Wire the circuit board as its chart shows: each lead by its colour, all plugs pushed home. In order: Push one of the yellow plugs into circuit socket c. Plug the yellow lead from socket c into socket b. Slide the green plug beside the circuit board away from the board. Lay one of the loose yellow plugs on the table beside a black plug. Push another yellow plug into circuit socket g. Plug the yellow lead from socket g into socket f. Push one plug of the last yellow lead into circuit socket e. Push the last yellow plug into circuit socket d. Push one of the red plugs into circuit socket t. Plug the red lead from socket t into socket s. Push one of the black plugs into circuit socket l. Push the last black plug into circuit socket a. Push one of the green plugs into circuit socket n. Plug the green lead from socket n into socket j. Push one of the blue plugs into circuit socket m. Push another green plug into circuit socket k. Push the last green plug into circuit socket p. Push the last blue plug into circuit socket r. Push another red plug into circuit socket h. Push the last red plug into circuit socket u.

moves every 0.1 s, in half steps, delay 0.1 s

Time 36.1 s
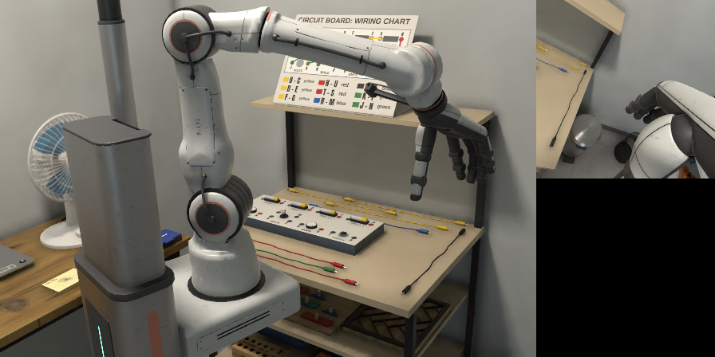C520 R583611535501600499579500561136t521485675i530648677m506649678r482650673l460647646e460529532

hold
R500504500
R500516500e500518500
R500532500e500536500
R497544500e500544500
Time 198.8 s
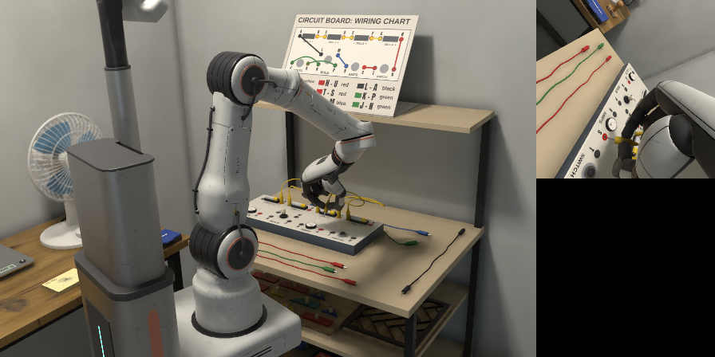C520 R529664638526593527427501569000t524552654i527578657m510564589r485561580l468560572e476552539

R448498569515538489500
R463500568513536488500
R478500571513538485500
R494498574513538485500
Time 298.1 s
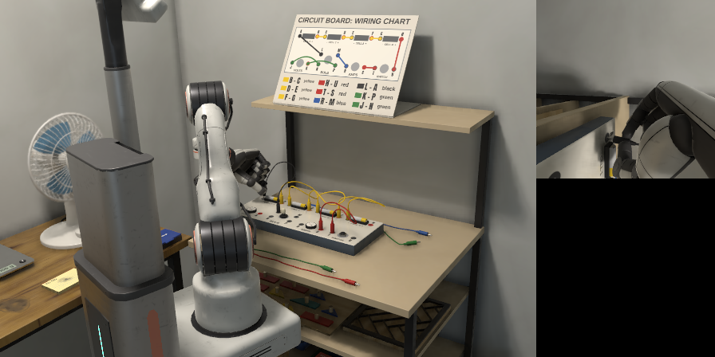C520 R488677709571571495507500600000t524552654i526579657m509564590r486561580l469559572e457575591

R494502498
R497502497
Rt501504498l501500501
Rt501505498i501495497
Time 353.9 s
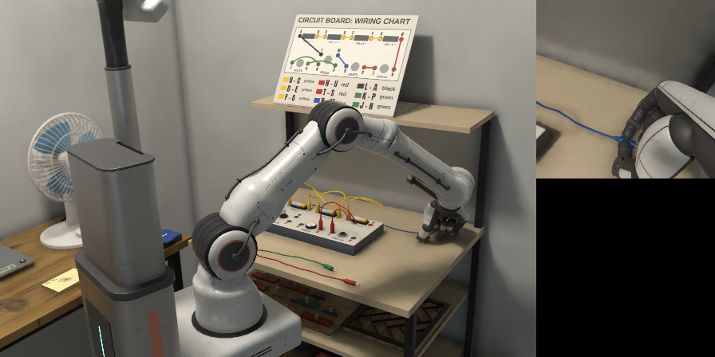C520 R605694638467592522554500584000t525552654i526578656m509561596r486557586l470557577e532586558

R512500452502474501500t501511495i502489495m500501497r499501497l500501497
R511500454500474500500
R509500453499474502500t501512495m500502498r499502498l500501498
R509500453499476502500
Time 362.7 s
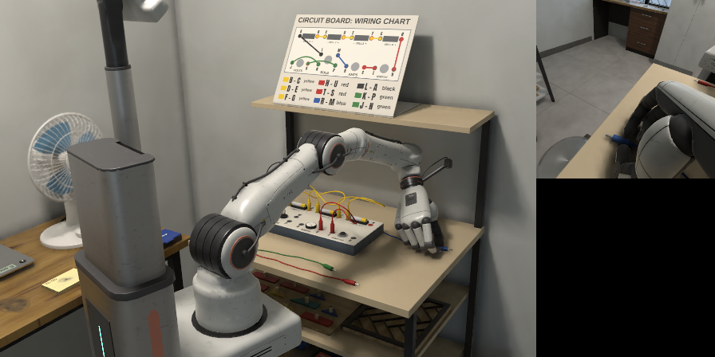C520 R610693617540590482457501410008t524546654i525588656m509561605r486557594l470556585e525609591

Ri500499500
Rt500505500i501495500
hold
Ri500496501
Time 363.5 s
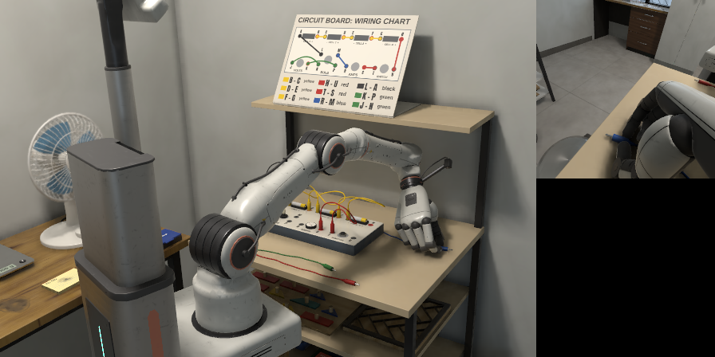C520 R610694618540590482457501410000t525551654i526580657m509561605r486557594l470556585e525609591

R497498497t499500499i500499499r500500499l501500499
R497490497t500503498i501496498m500500497r500501496l501500497
R500484497t501505497i501493496m500499495r500500496l501500496
R500478497t501504499i501496498r500500496l501501496
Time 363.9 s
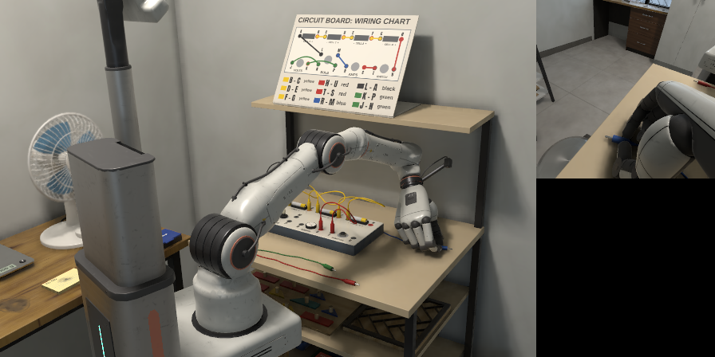C520 R610692618540590482457501410000t525552654i526579656m509561602r486557591l470556582e524608590

R498476499t500503499i500498499m500500495r500500496l501501496
R498474499m500500495r500500496
R498474499t500503499r500501496l500500497
R500480497m500501496r500501496l500501497
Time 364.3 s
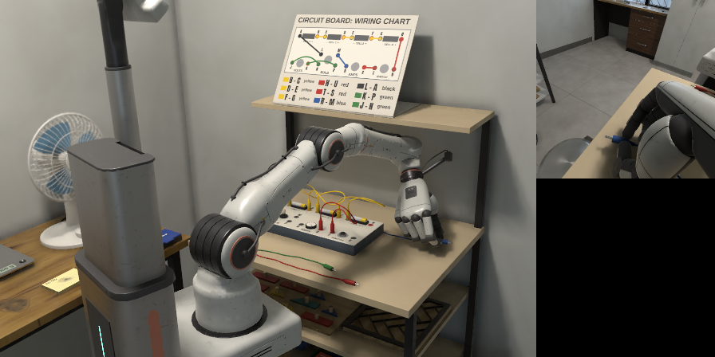C520 R610687618540590482457501410000t524552654i526579656m509561596r486557586l470557578e524606590

R500490497
Rt501503499r499502498l500501498
hold
hold
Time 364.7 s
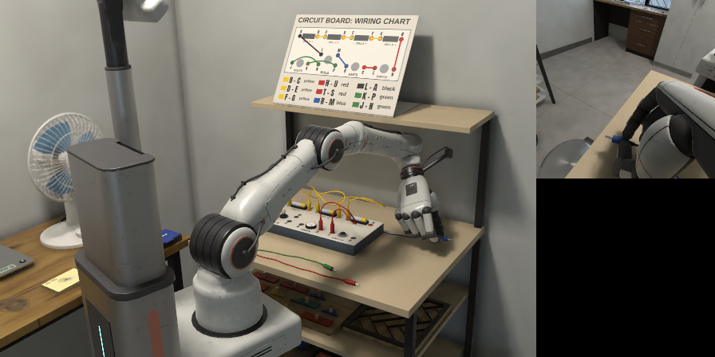C520 R610686617540590482457501410000t525552654i526579656m509562594r486559583l469558575e524606590

hold
hold
R500498497
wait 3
R497494476495496493500i501497499m500501499r500501499
R494488455493492486500t501504499m500501498r500501498l500501499
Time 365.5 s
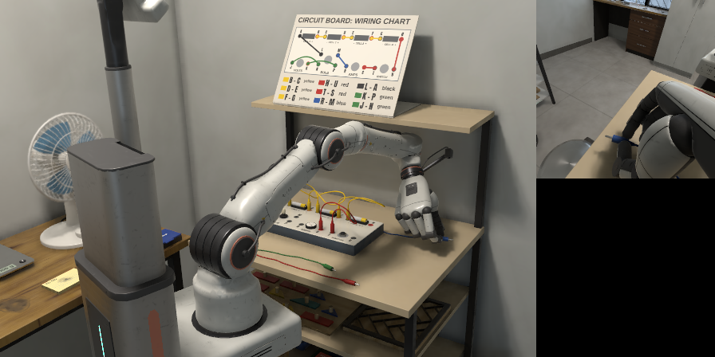C520 R610686615542589481458500409000t525552654i526579656m509562593r486559583l469558575e523603589

R489482446494492482500i501496499m500501498
R486478443494492482500t501505498i501495498m500501498r500501498l500501498
R484470439496490483500t501506497i501494497m500501498r500501498
R484460439499488483500i501494497
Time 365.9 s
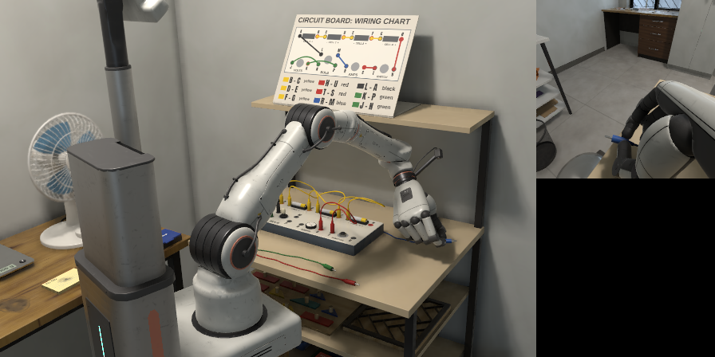C520 R608681604555581481466502406000t525552654i527578657m509564591r486561580l469559573e516586582

R481446436500488484500t501507497i501493496m500500499
R480432438502490486500t501508496i501492496m500500499
R482414445505494488500
R484400454508498491500t501509496
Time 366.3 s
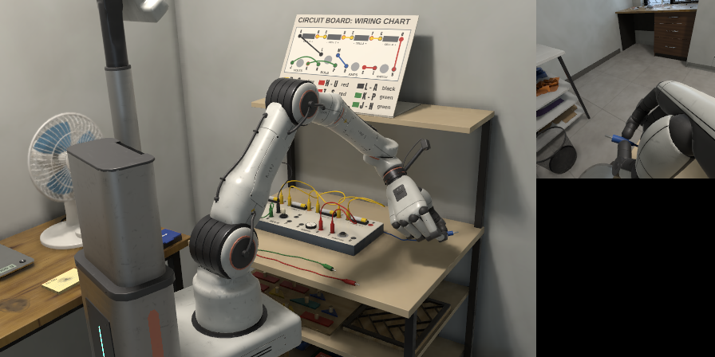C520 R605666591566575489475508404000t525552654i526578656m510564589r486561580l469559573e504569569

R487392465510502495500
R489390472511506496500
R487390473513510498500
R479392469514512502500
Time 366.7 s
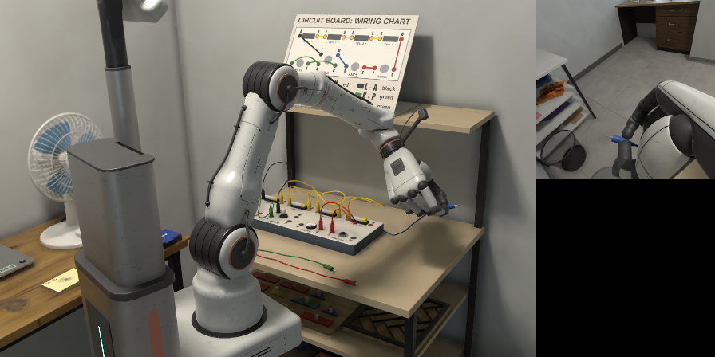C520 R602643585568573494472518405000t525553654i526578656m510564589r486561580l469559573e493559556

R468406457516514506500
R459418444519518508500
R445442429518524513500
R433468424516526519500
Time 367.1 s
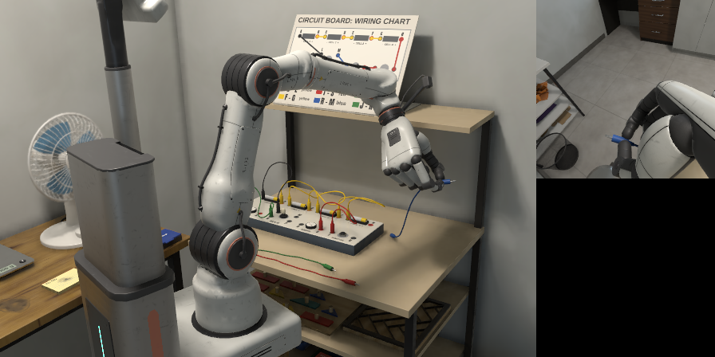C520 R593626574562578496460528413000t525553654i526578656m510564589r486561580l469559573e484554544

R425486422516526521500
R418496427516526524500
R409502440516526527500
R400506456518526526500
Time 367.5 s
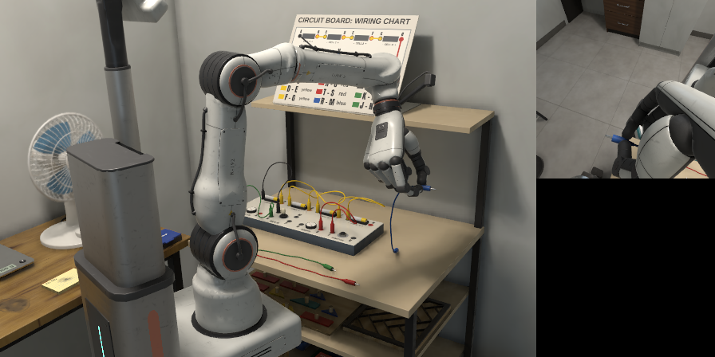C520 R574625559548588497440530426000t525553654i526578656m510564589r486561580l469559573e473551535

R395510478519526527500
R392510494521524528500
R393510511521522528500
R395510523522522527500
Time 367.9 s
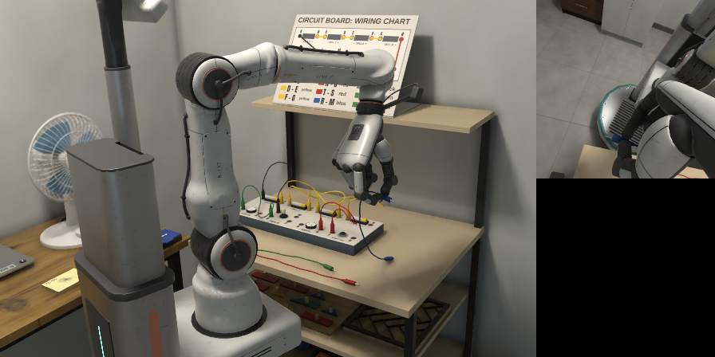C520 R551628557532595505424528442000t525553654i526578656m510564589r486561580l469559573e463551529

R396510538523520528500
R399508547523518528500
R405508555523518528500
R408508561523516528500
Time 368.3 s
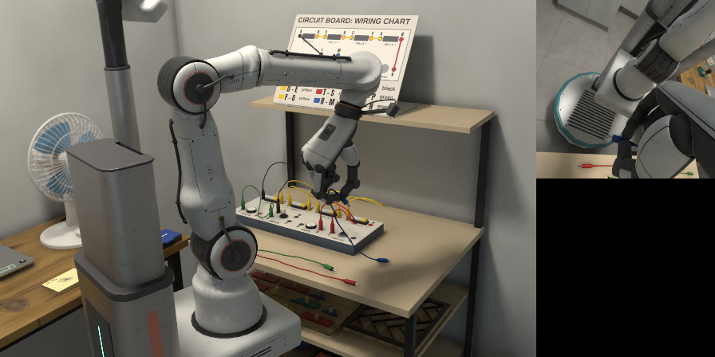C520 R528630567516597518412522458000t525553654i526578656m510564589r486561580l469559573e456552525

R411506566523516528500
R416502570523516528500
R419502576523516528500
R425502578525516526500
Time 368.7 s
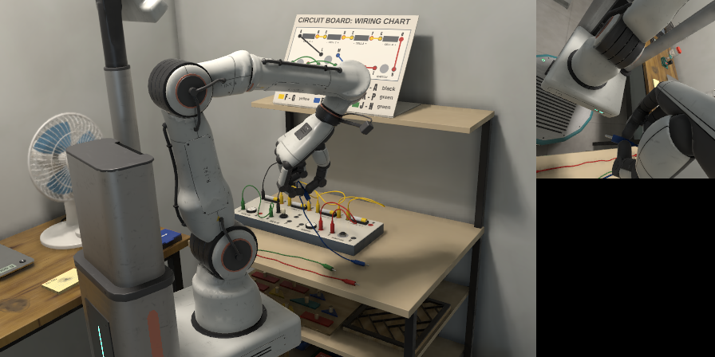C520 R509631584501595532405511472000t525553654i526578656m510564589r486561580l469559573e453552522

R428506583526518525500
R436510587527520523500
R455520593530522520500
R473530596529524515500
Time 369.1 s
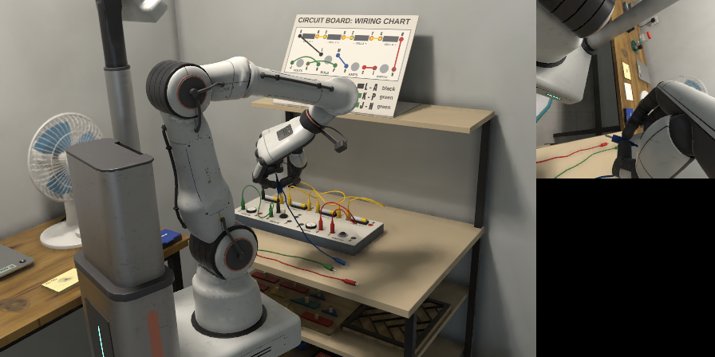C520 R496634604493588548401499487000t525553654i526578656m510564589r486561580l469559573e454552521

R490540597529528509500
R503546595527532505500
R513552593526536501500
R517554594524538497500
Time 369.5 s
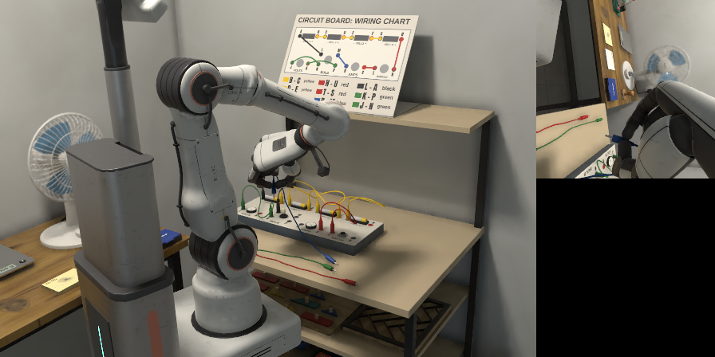C520 R497645629504578563401495512000t525553654i526578656m510564589r486561580l469559573e459551524

R521554589522538495500
R522554588520540496500
R526554583515542495500
R527552576514542493500
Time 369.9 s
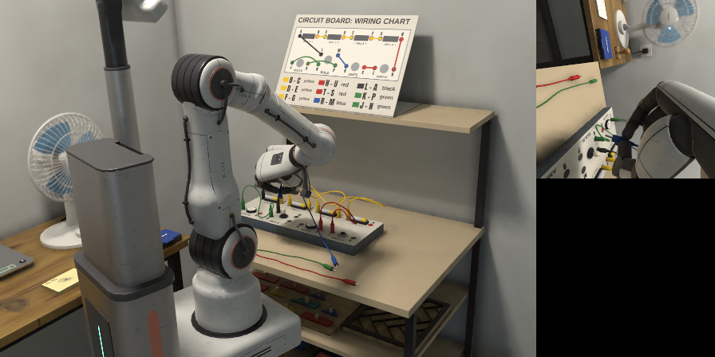C520 R502656647522572566407495536000t525553654i526578656m510564589r486561580l469559573e466551530

R526548568511540494500
R524546561508538494500
R523542556504536495500
R521538549501534496500
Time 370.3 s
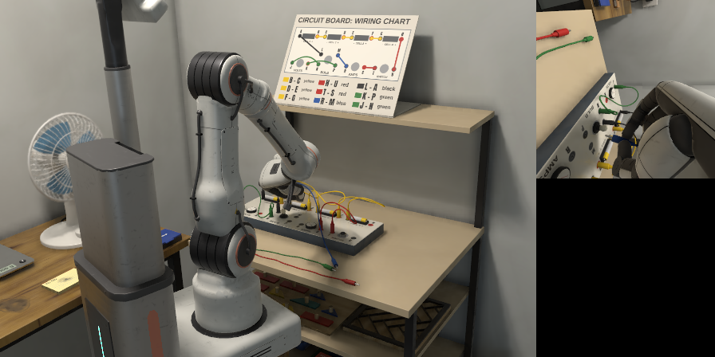C520 R509666661542569559421496561000t525553654i526578656m510564589r486561580l469559573e471551539

R521534547498532496500
R519530540495530496500
R514526533494526498500
R507516519496516499500
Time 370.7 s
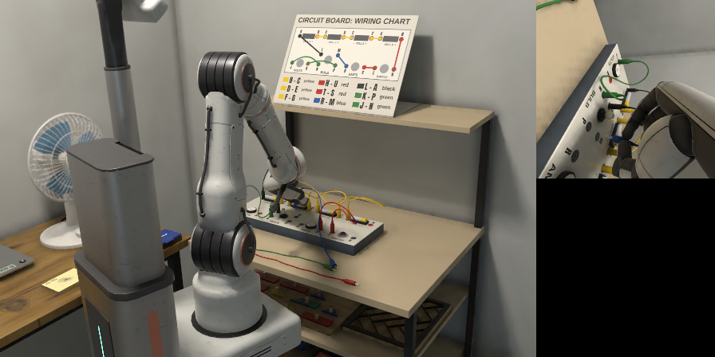C520 R514673670555570545437500577000t525553654i526578656m510564589r486561580l469559573e474553549

R502504504500506500500
Rt502509496
Rt502506497i500495498r499501499l500500499
Rt501504498i500497499
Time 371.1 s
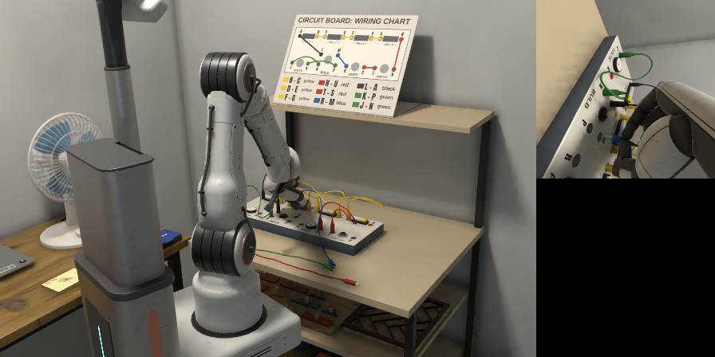C520 R514674670556570543439500579000t525553654i526578656m510564589r486561580l469559572e474553550

Rl501500500
R501500498m500500501
R505506494r500500501l501500501
R507512492
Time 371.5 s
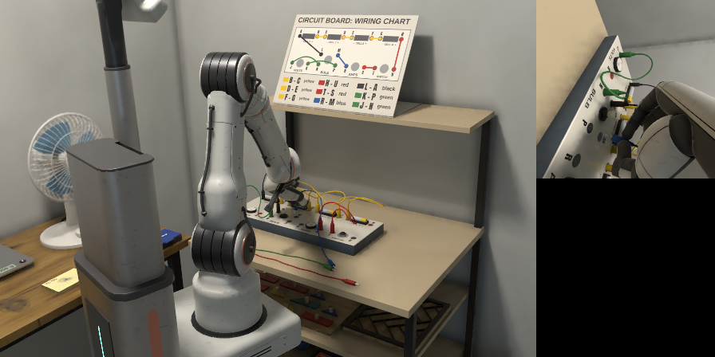C520 R514675670556570544439500579000t526553654i526579657m510564590r485561580l469559572e474553550

R505512497
R503508505
R505506510
R503506508
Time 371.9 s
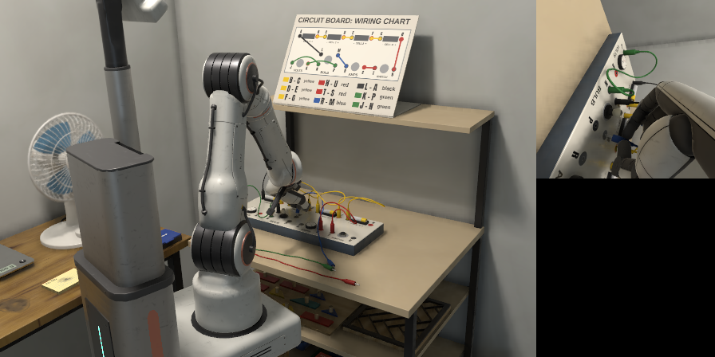C520 R515677671556570544439500579000t526553654i526579657m510564590r485561580l469559573e475554553

R498500499t499504499i501496498
R494496489
R492496485
R490498487i501495498
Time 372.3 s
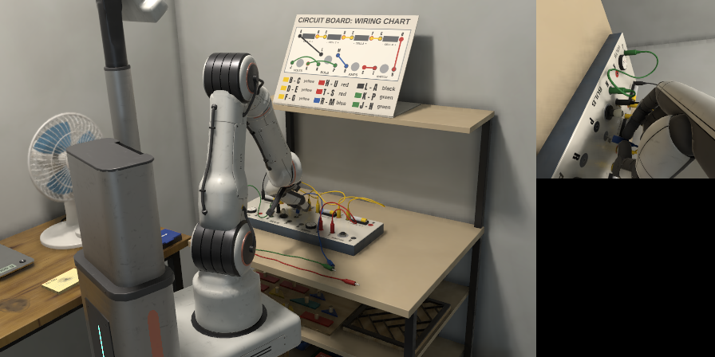C520 R514677670556570544439500579000t524553655i526578657m510564590r485561580l469559573e475554552

R489500488
R491502489
R495504493
R500504497
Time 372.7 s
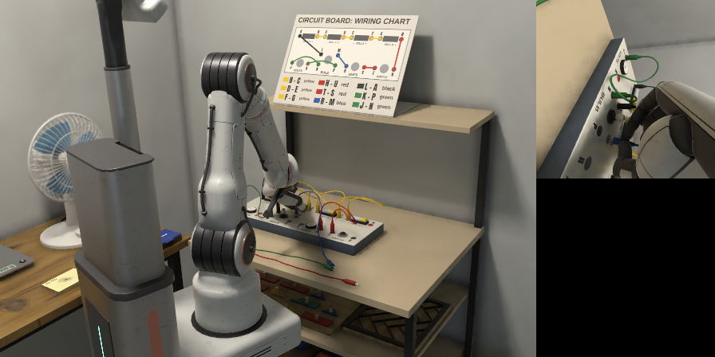C520 R512678668556570544439500579000t524552655i526579657m510564590r485561580l469559573e474553551

hold
Rt501505498i501494497
Rt501506497i501493496m500500499r500500499
Rt501507497
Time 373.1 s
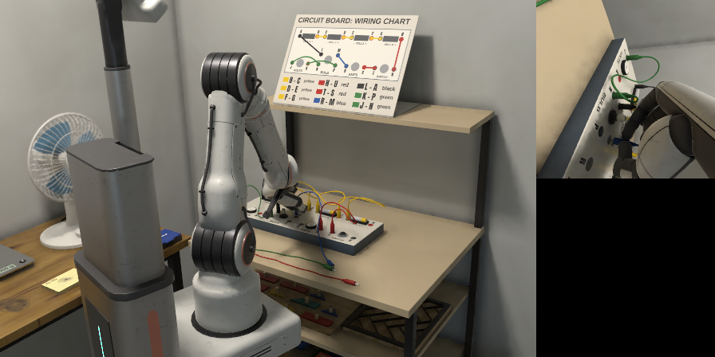C520 R512678668556570544439500579000t524553655i526578657m510564590r485561580l469559573e474553551

Rt502508496i502491495
Rt502510495i502490494
R498502499t503516492i503485491m500500501
R498506499t503521489i504480487
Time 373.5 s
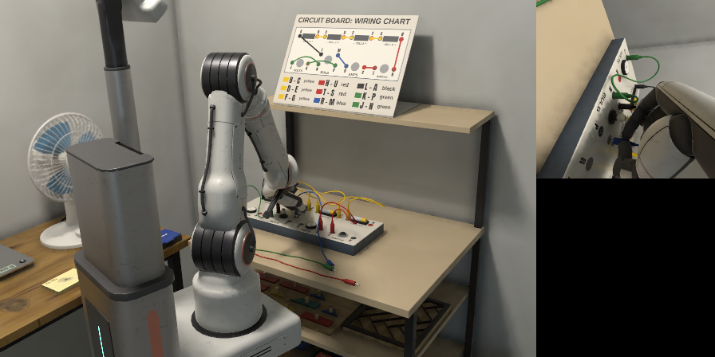C520 R512678669556570544439500579000t524553655i526579657m510564589r486561580l469559573e474554551

hold
Rt503517491i503483490m500500499
R501500498t501507497i501493497
R501498498t500499500i499500500m500500499
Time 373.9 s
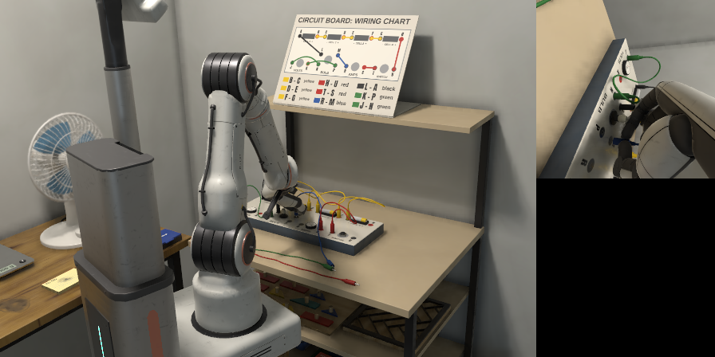C520 R512678669556570544439500579000t524553655i529578658m510564589r486561580l469559573e474554552

R507492498506500505500t500498500i498501500m500500501
R511486502516500512500t501497500i500502500m500500501
R511488502518500513500t500497500i500503500
R506494500514500512500t499497500i499504500
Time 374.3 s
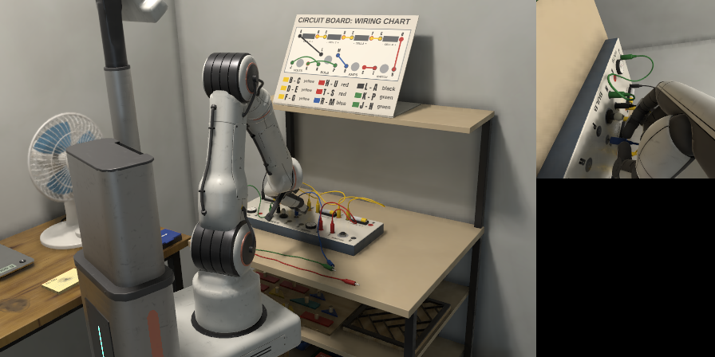C520 R514677669551570550439488578002t524549655i526581658m510564590r486561580l469559573e476554552

R501498498509500508500i499503499
R501498498t500500499i499503500m500499504r500499502l500499502
Rt501501500i500501500m500498509r500500505l500500504
Rt501504500i500497500m499498515r500496513l502496512
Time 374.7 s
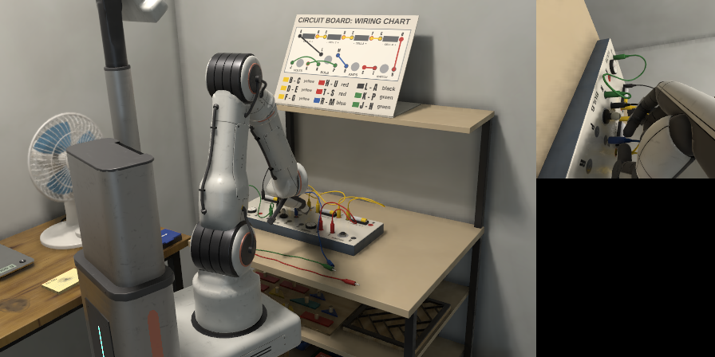C520 R514677669549570552439484578004t524549654i525584657m510563594r486560582l468559575e477554552

Rt501506500i501494499l502497510
Rt500505500
Rt500499500i500499499r500500502
Rt501506497i501492496m500500498r500500499l500500499
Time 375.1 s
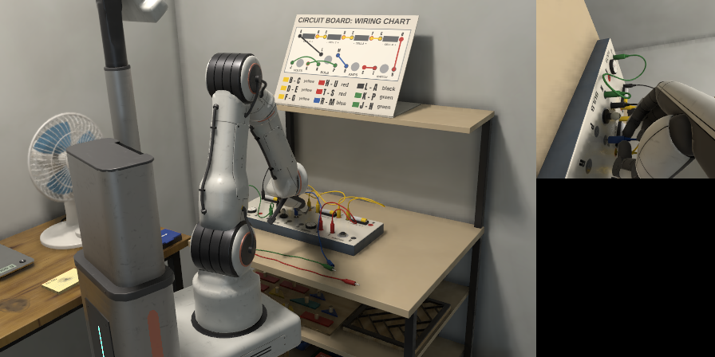C520 R514677669549570552439484578000t524552655i526581657m509562605r486557593l470556584e477554552

Rt502514493i503485492m500500495r500500496l500500496
Rt503520489i504480488l501500496
R500504497m500500495r500500496l501501496
R500510497t503520489i503482490m500500496r500501496l501501496
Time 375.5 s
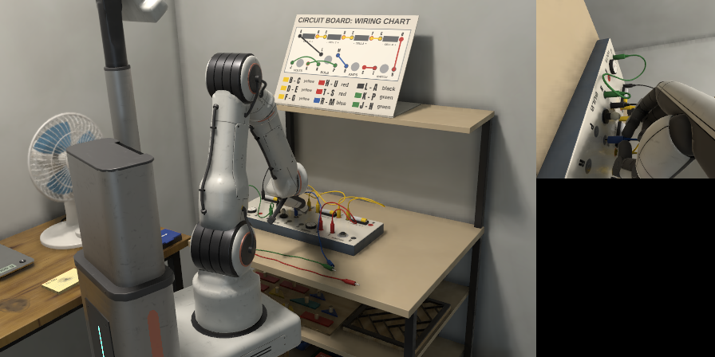C520 R514676670549569553439484578000t523554654i527577654m509562600r486557589l470556580e477554553

R500516497m500500496r500501496
R501520496m500500496r500501496l501501497
R500522494t506518491m500500496r500501496l500501497
R500520494m500500496r500501496l500501497
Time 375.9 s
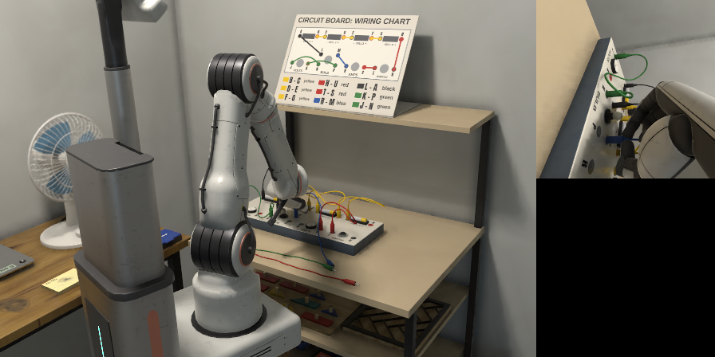C520 R514678670549569553440483578000t521556653i527576654m509562594r486558584l470558576e478555554

R500520494m500500496r500501496l500501497
R501522496
Rm500502498r499502498l500501498
R501522493
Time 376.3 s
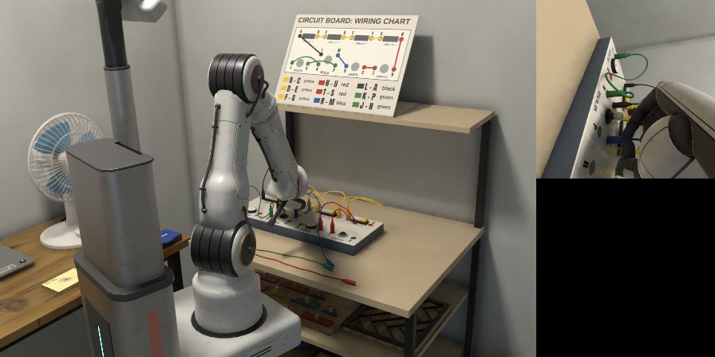C520 R514678670549569553440483578000t520556652i527576654m509563590r486559580l469559573e478555555

hold
hold
R501510493t507516493i503486493r500501500l500500501
R501498493t505506497i501495497m500500503r500500504l500500504
R500496494t504495501i499506501m500498511r500497511l501497509
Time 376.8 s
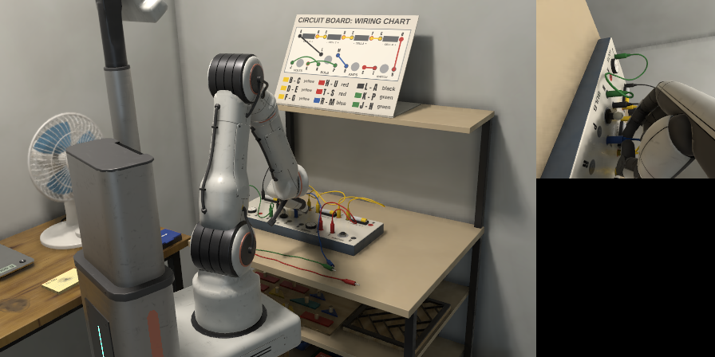C520 R514678670549570552440484578000t521556653i527576654m509564590r486560581l468559574e478555553

R498494493t503490502i498511502m500498513r500498508l501498506
R494484492t503489502i498512502l501499504
R489472488t501493501i499507501m500501506r500500503l500500502
R486458483t500498500i500502501l500500502
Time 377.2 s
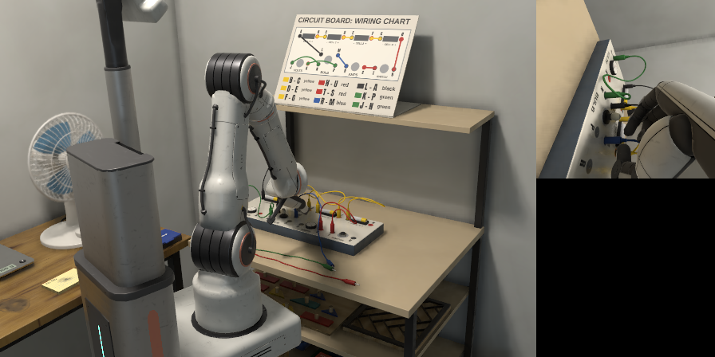C520 R513675668549570552439484578009t525545655i525589656m509562604r486558589l469557581e476553550

R483452480i500499500r500500503l500500502
R489466485t500501500r500500503l501500502
hold
Rr500499501l501499501
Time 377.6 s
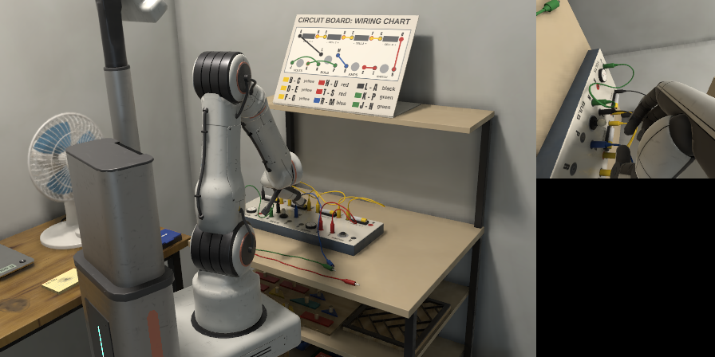C520 R510668665549570552439484578008t524546655i525588657m509562605r486558594l470557584e472552542

Rl501499501
hold
hold
R495478488501492496500
R487458475502480494500
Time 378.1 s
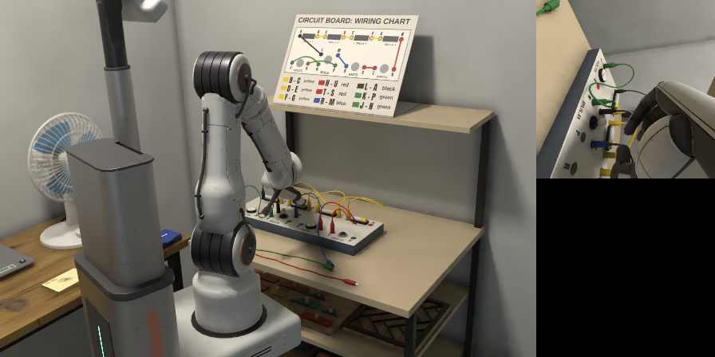C520 R510668665549569553439484578008t524546655i525588657m509562605r486557594l470556584e471551540

R479452469502470489500
R474460469499462483500
R471474475497460479500
R472488481495458478500
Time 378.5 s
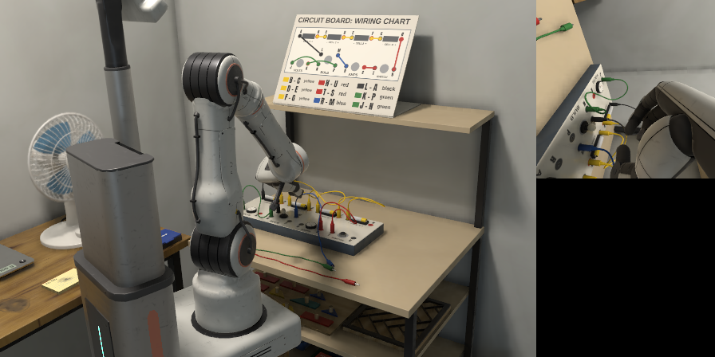C520 R505658660543563564421492560008t524546655i525588657m509562605r486557594l470556584e467551531

R470498482494458479500
R472500484493458478500
R471502485494458476500
R469504487494458476500
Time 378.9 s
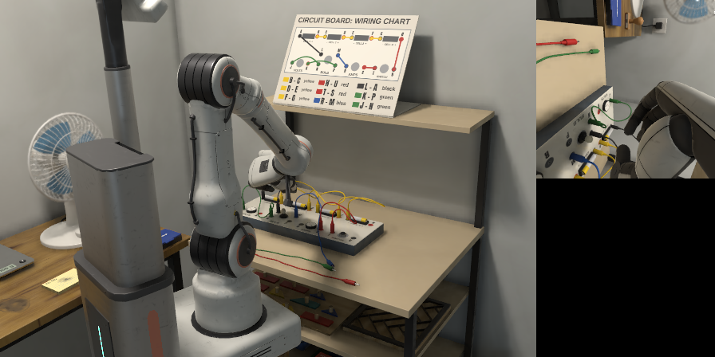C520 R497657657531559575405512530008t524546655i525588657m509562605r486557594l470556584e466551530

R471506485494456476500
R472506487495456478500
R472508487495458478500
R474508488495458478500
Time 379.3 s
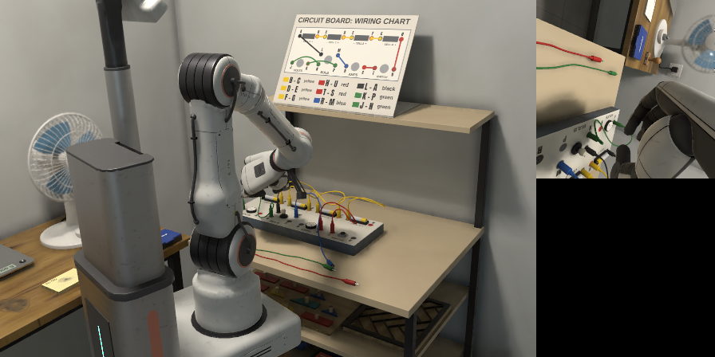C520 R490658654516556581405530498008t524546655i525588657m509562605r486557594l470556584e467551531

R475508486494458476500
R476508488494458476500
R476506488494458476500
R478506486494458476500
